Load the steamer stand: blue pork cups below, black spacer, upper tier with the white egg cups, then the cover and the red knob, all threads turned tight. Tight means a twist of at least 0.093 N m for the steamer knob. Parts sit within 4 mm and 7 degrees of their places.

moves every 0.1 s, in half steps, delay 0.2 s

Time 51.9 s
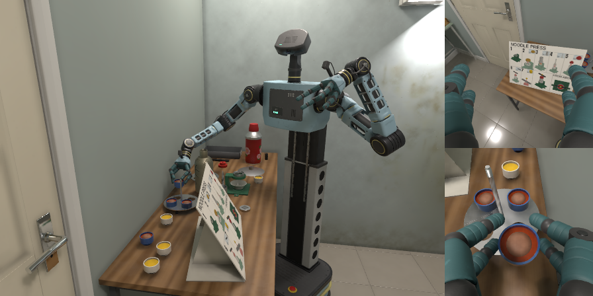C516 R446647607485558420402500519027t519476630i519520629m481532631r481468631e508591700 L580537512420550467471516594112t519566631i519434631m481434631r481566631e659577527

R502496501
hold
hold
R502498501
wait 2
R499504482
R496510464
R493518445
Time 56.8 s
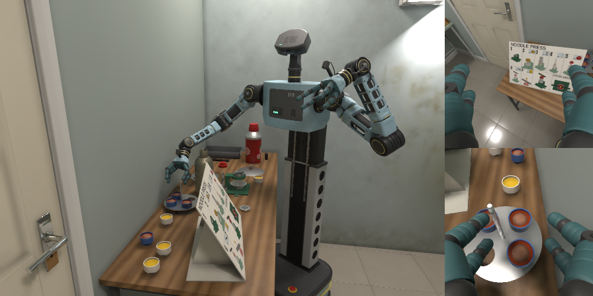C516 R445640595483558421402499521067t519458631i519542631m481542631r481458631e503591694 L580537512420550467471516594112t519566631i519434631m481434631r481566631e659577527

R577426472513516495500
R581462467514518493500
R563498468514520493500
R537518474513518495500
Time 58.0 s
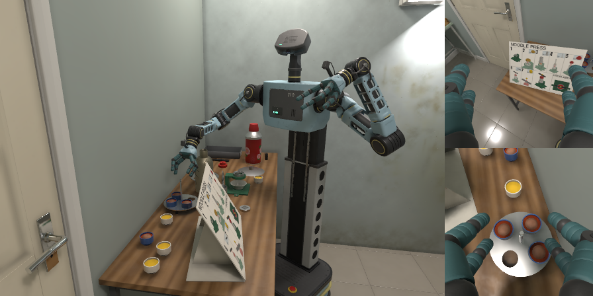C516 R453629588473572436408500539067t519458631i519542631m481542631r481458631e500588692 L580537512420550467471516594112t519566631i519434631m481434631r481566631e659577527

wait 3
R501500503
hold
R501500503
hold
hold
B503502500
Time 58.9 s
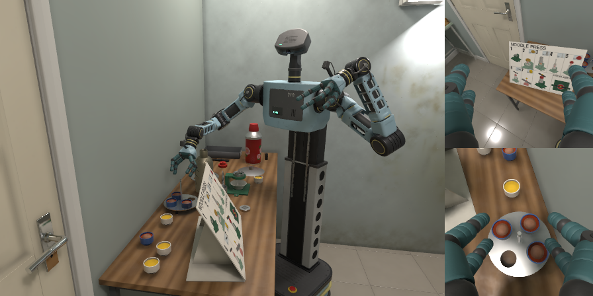C516 R452629588472572436408500540067t519458631i519542631m481542631r481458631e500588692 L580537512420550467471516594112t519566631i519434631m481434631r481566631e659577527

B510507500
B520515500
B531523500
B541530500
B548536500
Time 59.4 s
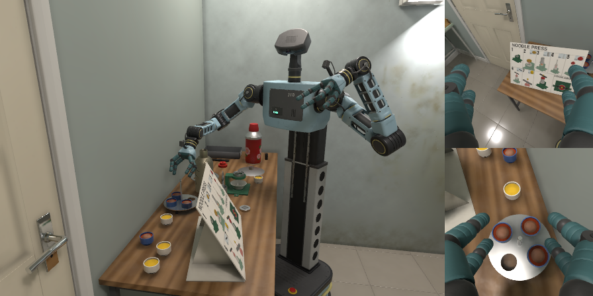C516 R451629583472571436408500540067t519458631i519542631m481542631r481458631e498588684 L579536507420550466471516594112t519566631i519434631m481434631r481566631e658577518

B552539500
B554540500
B553539500
B549536500
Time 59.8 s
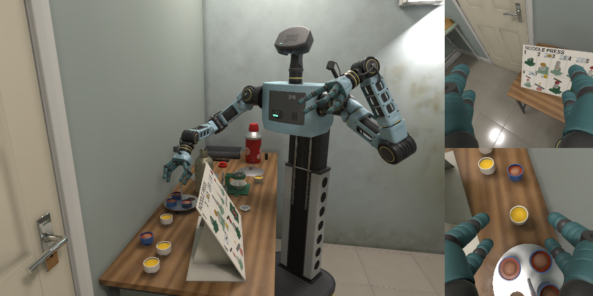C516 R447630560472572436408500540067t519458631i519542631m481542631r481458631e495588665 L575537484420550467471516594112t519566631i519434631m481434631r481566631e654577500

B543532500
B536526500
B526519500
B515511500
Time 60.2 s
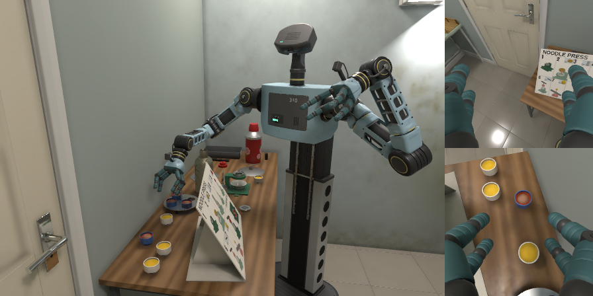C516 R443630533472572436408500540067t519458631i519542631m481542631r481458631e490588636 L570537456420550467471516594112t519566631i519434631m481434631r481566631e649577471

hold
hold
hold
hold
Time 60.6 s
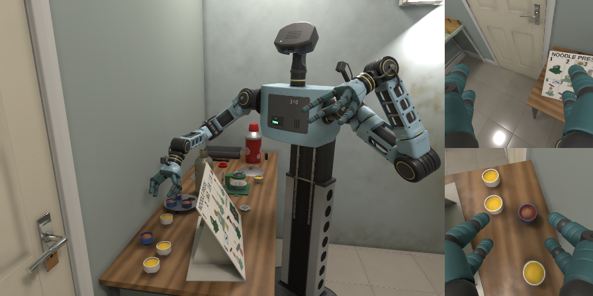C516 R442629526472572436408500540067t519458631i519542631m481542631r481458631e489588632 L569537450420550467471516594112t519566631i519434631m481434631r481566631e648577466

hold
hold
R502500501
hold
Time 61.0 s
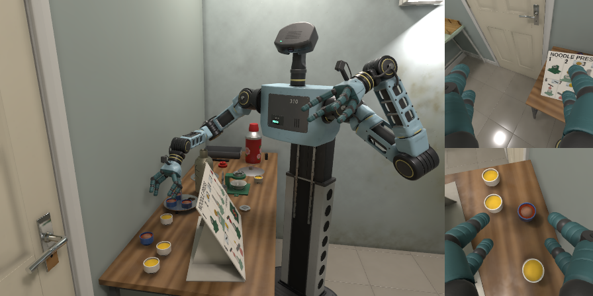C516 R441630527472572436408500540067t519458631i519542631m481542631r481458631e489588631 L569537451420550467471516594112t519566631i519434631m481434631r481566631e648577466

hold
hold
hold
hold
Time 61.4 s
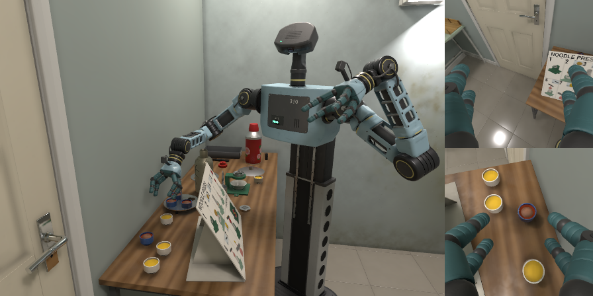C516 R442629527472572436408500540067t519458631i519542631m481542631r481458631e489588632 L569537451420550467471516594112t519566631i519434631m481434631r481566631e648577466

hold
R483510489505498498500
R466524473513496495500
R449546451518496492500
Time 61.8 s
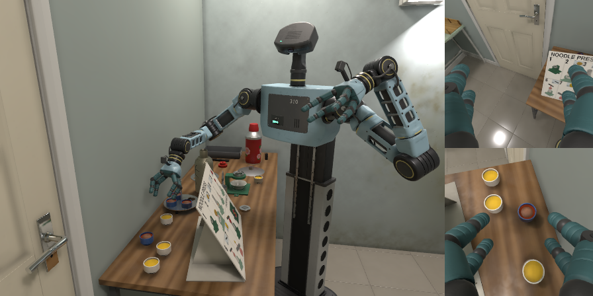C516 R441630527472572436408500540067t519458631i519542631m481542631r481458631e489588631 L569537451420550467471516594112t519566631i519434631m481434631r481566631e648577466

R443564435518498492500
R447580430510506496500
R454588433502512501500
R465582444495516502500
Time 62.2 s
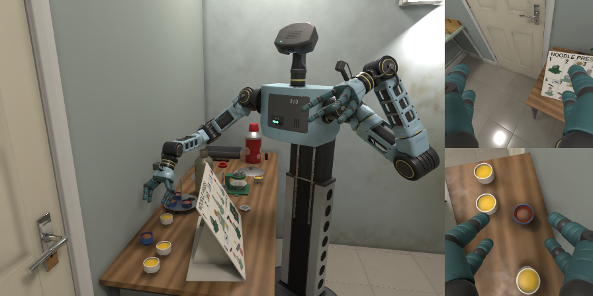C516 R433638519477578442407500538067t519458631i519542631m481542631r481458631e485592614 L569537451420550467471516594112t519566631i519434631m481434631r481566631e648577466

R475568457494516504500
R486544472494512504500
R493524486
hold
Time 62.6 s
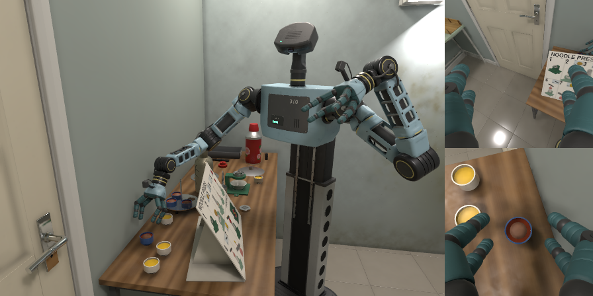C516 R427650510472578443411501545067t519458631i519542631m481542631r481458631e487595601 L569537451420550467471516594112t519566631i519434631m481434631r481566631e648577466

hold
hold
hold
R499512493
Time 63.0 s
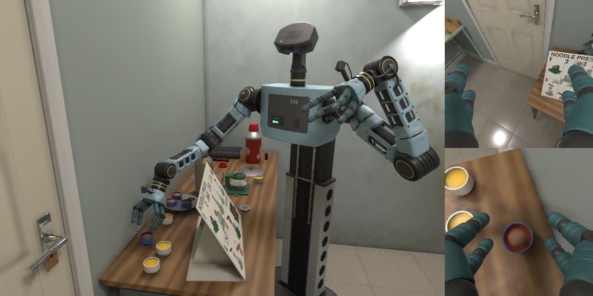C516 R427652509470577443411500546067t519458631i519542631m481542631r481458631e488595601 L569537451420550467471516594112t519566631i519434631m481434631r481566631e648577466

R497528486
R496544483
R497550486
R499546493
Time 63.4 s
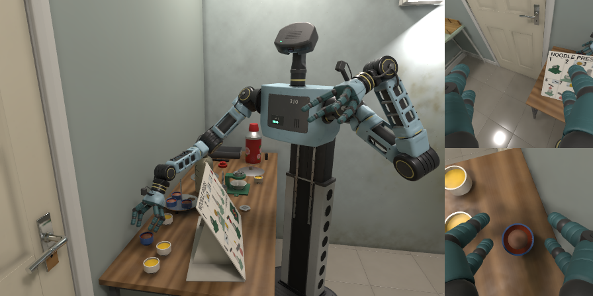C516 R426656507470577443411500546067t519458631i519542631m481542631r481458631e488595597 L569537451420550467471516594112t519566631i519434631m481434631r481566631e648577466

R499536497t500505500i500494500m500494500r500506500
R499524502t500511500i500488500m500488500r500512500
R501514503t500512500i500488500m500488500r500512500
Rt500511500i500489500m500488500r500512500
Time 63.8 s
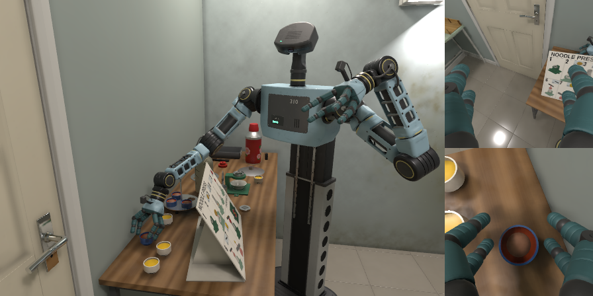C516 R426663506470577443411500546058t519463631i519537631m481538631r481462631e490595592 L569537451420550467471516594112t519566631i519434631m481434631r481566631e648577466

Rt500502499i500495499m500495499r500505499
Rt500503498i500493498m500491498r500509498
Rt500504498i500491498m500487497r500513497
hold
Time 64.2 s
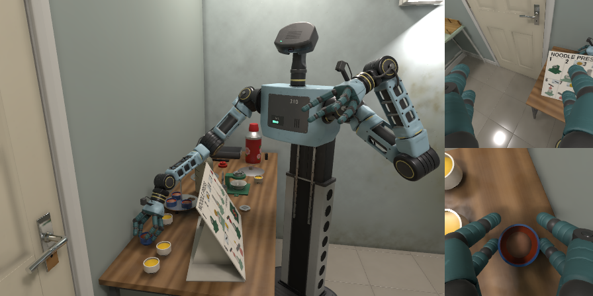C516 R426663506470577443411500547040t519471631i519527630m481532631r481467631e490595591 L569537451420550467471516594112t519566631i519434631m481434631r481566631e648577466

Rr500513498
Rt500501500
hold
hold
R501472503
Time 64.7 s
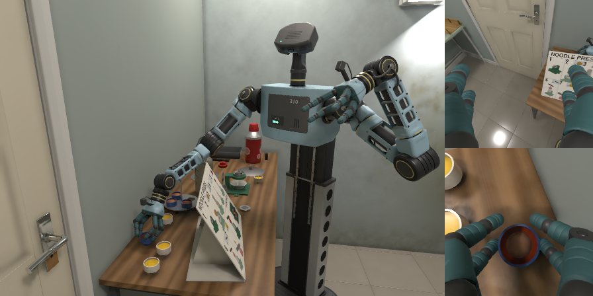C516 R426664506470577443411500547028t519475629i519520629m481532631r481468631e490595591 L569537451420550467471516594112t519566631i519434631m481434631r481566631e648577466

R501440503
R504400506e481490551
R511374511e474484561
R519360523
R528358538500498500500
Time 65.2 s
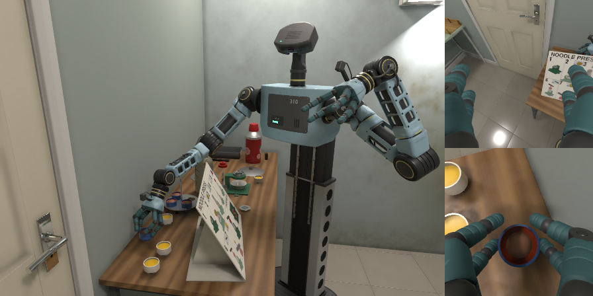C516 R426654506470577443412500547028t519475629i519520629m481532631r481468631e487594598 L569537451420550467471516594112t519566631i519434631m481434631r481566631e648577466

R538370559
R547384578500500500500
R550412603500506500500
R549438622500514500500
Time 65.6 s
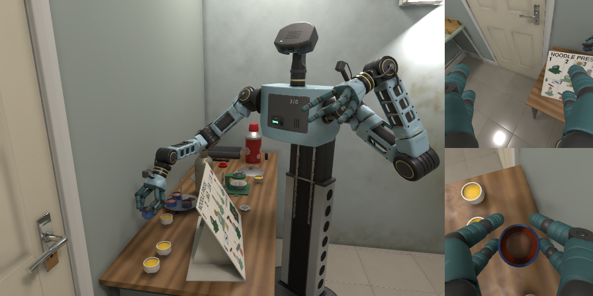C516 R430632512470576443411500546028t519475629i519520629m481532631r481468631e485591613 L569537451420550467471516594112t519566631i519434631m481434631r481566631e648577466

R542466637500522500500
R537488644501532498500
R539506644501540498500e537438628
R546516639501546498500e547440615
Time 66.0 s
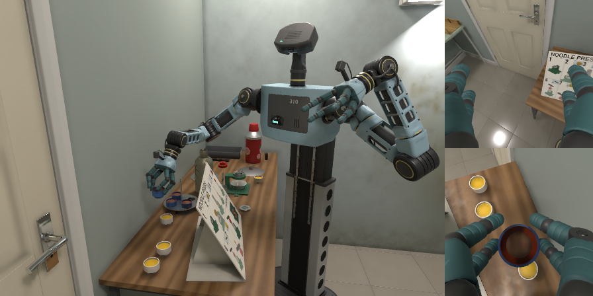C516 R437623532465576446416499554028t519475629i519520629m481532631r481468631e488585634 L569537451420550467471516594112t519566631i519434631m481434631r481566631e648577466

R560520631500548500500e562454600
R572522623500550500500e584482585
R580526620500552500500e607506571
R582532619500554500500e627522560
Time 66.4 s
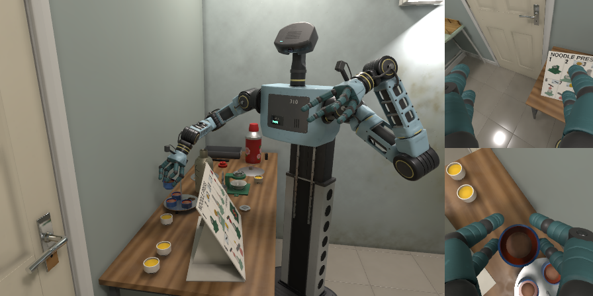C516 R445625554453576456431500573028t519475629i519520629m481532631r481468631e498578652 L569537451420550467471516594112t519566631i519434631m481434631r481566631e648577466

R579542622502554501500e652534546
R571554621502552501500e683548525
R553570617502548501500e688550503
R536582611502544501500e677546481
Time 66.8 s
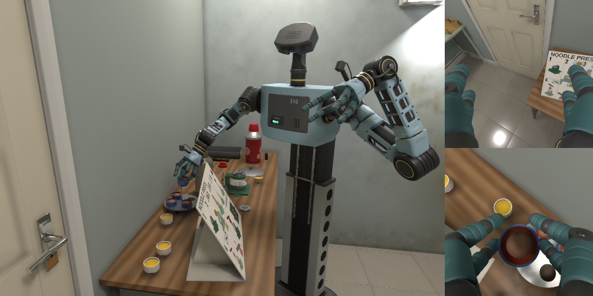C516 R457630572443576470454501589028t519475629i519520629m481532631r481468631e520582660 L569537451420550467471516594112t519566631i519434631m481434631r481566631e648577466

R517584594503536499500e632532475
R505574571503526499500e584520476
R499550543
R499528523
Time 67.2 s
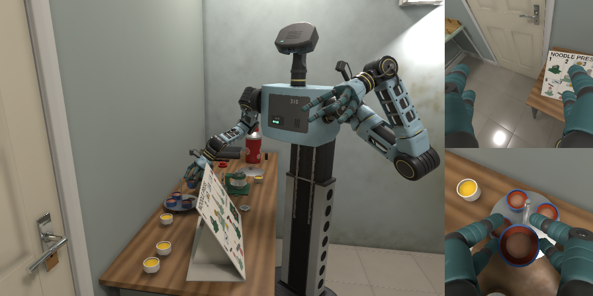C516 R463642589437576484476500597028t519475629i519520629m481532631r481468631e544588657 L569537451420550467471516594112t519566631i519434631m481434631r481566631e648577466

hold
hold
hold
hold
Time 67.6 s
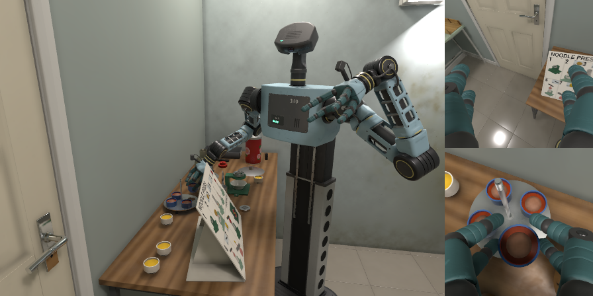C516 R462647593437576487480500598028t519475629i519520629m481532631r481468631e546589657 L569537451420550467471516594112t519566631i519434631m481434631r481566631e648577466

R490512498
R482526497
R482540497
R488542497
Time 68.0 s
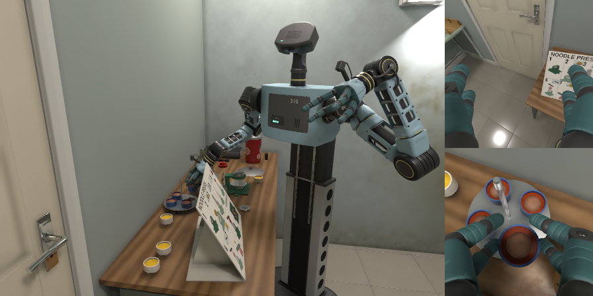C516 R461649593437576488480500598028t519475629i519520629m481532631r481468631e545590656 L569537451420550467471516594112t519566631i519434631m481434631r481566631e648577466

R494538498e496514490
R500530500e497510492
R500518500e497506497
Re499502497
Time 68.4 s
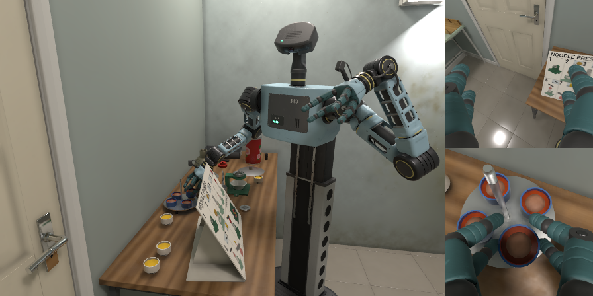C516 R460655593437576488480500598028t519475629i519520629m481532631r481468631e544593654 L569537451420550467471516594112t519566631i519434631m481434631r481566631e648577466

hold
hold
hold
R501504503
R501508503
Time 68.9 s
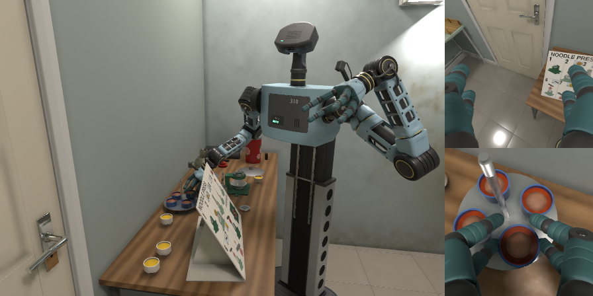C516 R460657593437576487480500598028t519475629i519520629m481532631r481468631e544593653 L569537451420550467471516594112t519566631i519434631m481434631r481566631e648577466

R501512503
R501512503
hold
R500504500
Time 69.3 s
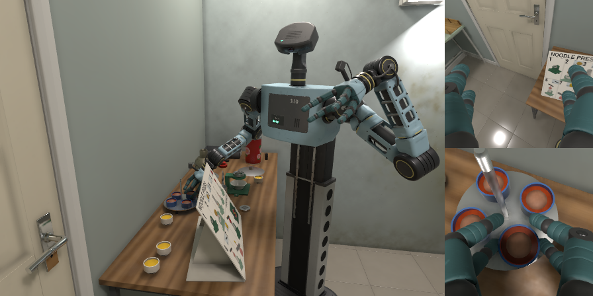C516 R460658593437577487480500598028t519475629i519520629m481532631r481468631e544593653 L569537451420550467471516594112t519566631i519434631m481434631r481566631e648577466

hold
hold
hold
R501502503
R501506503
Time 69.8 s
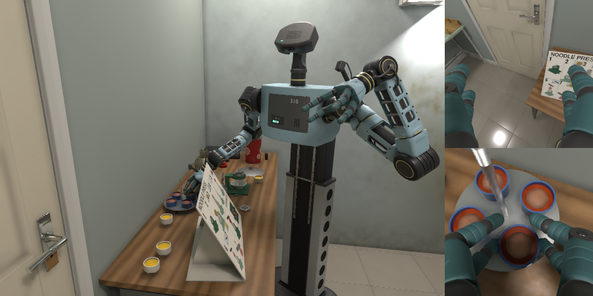C516 R460659593437577487480500598028t519475629i519520629m481532631r481468631e544594652 L569537451420550467471516594112t519566631i519434631m481434631r481566631e648577466

R501508503
R500508500
Rt500496501i500505501m500493499r500507499
Rt500488502i500515502m500503500r500497500
Rt500484501i500521502m500509500r500491500
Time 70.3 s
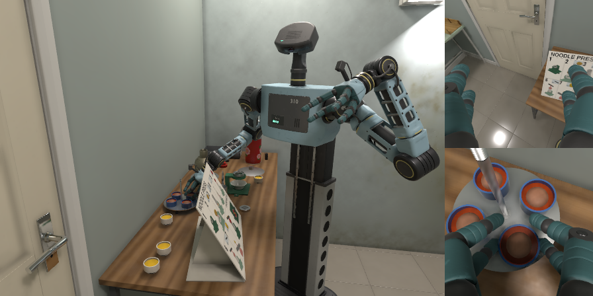C516 R460660593437576488480500598028t519475629i519520629m481532631r481468631e544594652 L569537451420550467471516594112t519566631i519434631m481434631r481566631e648577466

Rt500487501i500518501m500510500r500490500
hold
Rt500497500m500504500r500496500
hold
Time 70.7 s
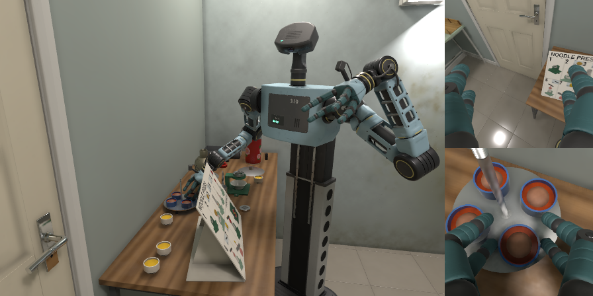C516 R460660593437576487480500598063t519460631i519539631m481540631r481460631e544594652 L569537451420550467471516594112t519566631i519434631m481434631r481566631e648577466

hold
hold
R501478498500502500500
R500452494499502497500t500506500i500494500m500494500r500506500e490490513
R497418481501508492500t500512500i500488500m500488500r500512500e472496510
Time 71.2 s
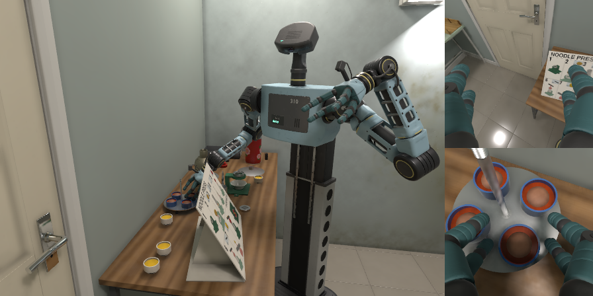C516 R460660593437576488480500598067t519458631i519542631m481542631r481458631e544594652 L569537451420550467471516594112t519566631i519434631m481434631r481566631e648577466

R491394470502512486500t500512500i500488500m500488500r500512500e452506501
R483382478503514482500t500502500i500497500m500497500r500503500e441510495
R473376497503512482500t500505499i500491499m500492499r500509499e436504497
R461382531502508484500t500502500i500498500m500498500r500502500
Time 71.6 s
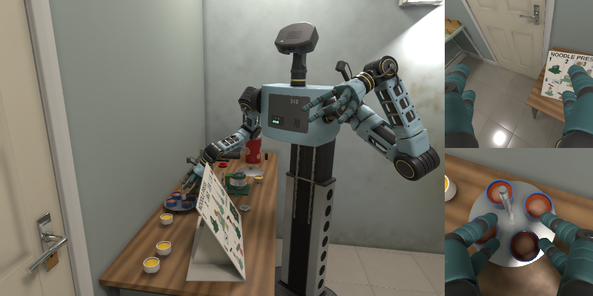C516 R458645589441580491486500599046t519469631i519532631m481532631r481468631e539594653 L569537451420550467471516594112t519566631i519434631m481434631r481566631e648577466

R453390561t500506499i500493499m500492499r500507499
R449400585500498496500t500501500i500498500m500498500r500502500
R449408600499496502500t500504499i500492499m500492499r500508499e508464532
R454416609499492508500t500499501i500501501m500501501r500499501
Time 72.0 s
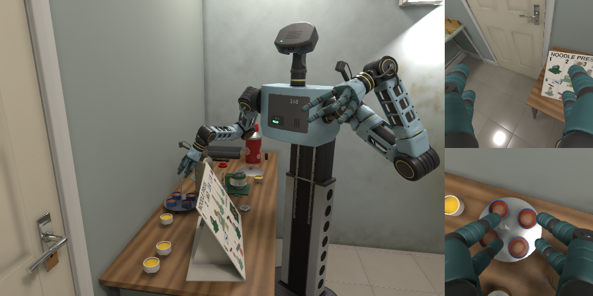C516 R452627596447584494489500599038t519473630i519527630m481527631r481473630e533592655 L569537451420550467471516594112t519566631i519434631m481434631r481566631e648577466

R461422614498492514500
R475432615496492524500i500504501e585498494
R490442613495492533500m500502500r500498500e609518468
R502456603496496535500e610530451
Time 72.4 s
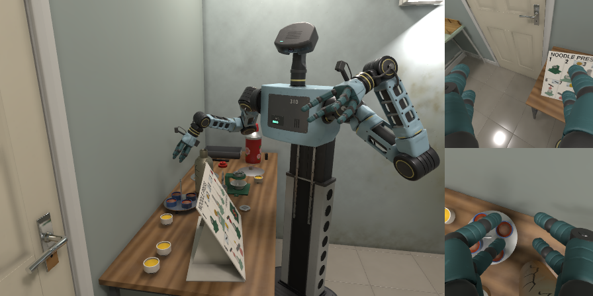C516 R445616611444582490484501599038t519472631i519526631m481526631r481474631e537588659 L569537451420550467471516594112t519566631i519434631m481434631r481566631e648577466

R506466585498500532500e590522455
R507480557500502522500e557514467
Re528506484
hold
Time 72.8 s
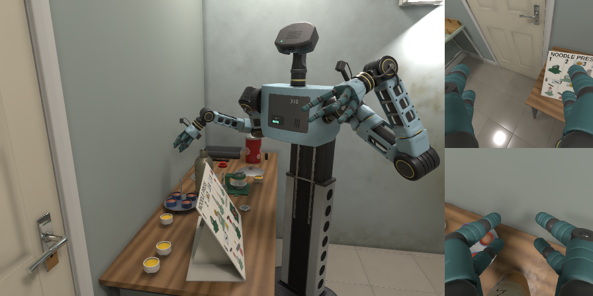C516 R445607628430570486482501598040t519471631i519528631m481528631r481472631e555591652 L569537451420550467471516594112t519566631i519434631m481434631r481566631e648577466

hold
hold
hold
B499500498
B497501491
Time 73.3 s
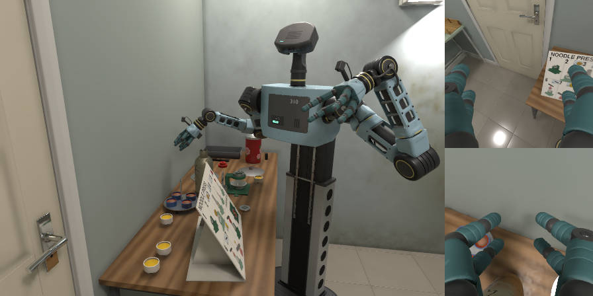C516 R445607629428569487482500598040t519471631i519528631m481528631r481472631e556591651 L569537451420550467471516594112t519566631i519434631m481434631r481566631e648577466

B493502481
B489503469
B486504459
B483506450
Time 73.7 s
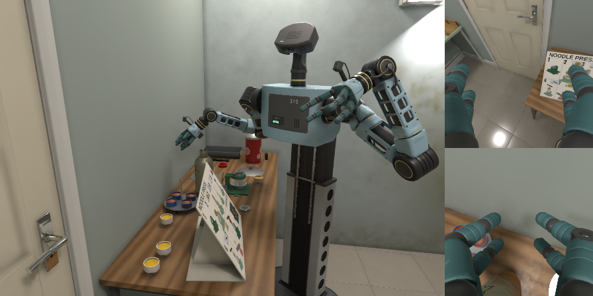C516 R447607633428569489484500599040t519471631i519528631m481528631r481472631e559591653 L567537452419550469473516595112t519566631i519434631m481434631r481566631e647577465

B480507442
B477508434
B475509427
B473510422
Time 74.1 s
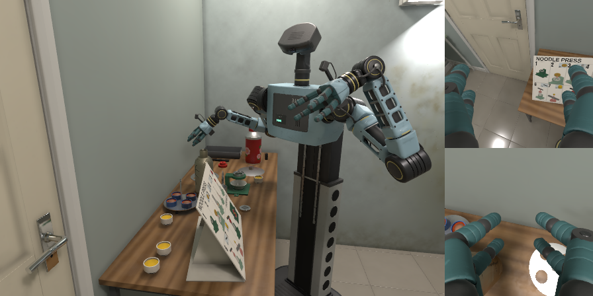C516 R463607655427569499498500600040t519471631i519528631m481528631r481472631e576591659 L557537459416550480486516598112t519566631i519434631m481434631r481566631e638577461

B472510418
B471510415
B471510414
B471511414
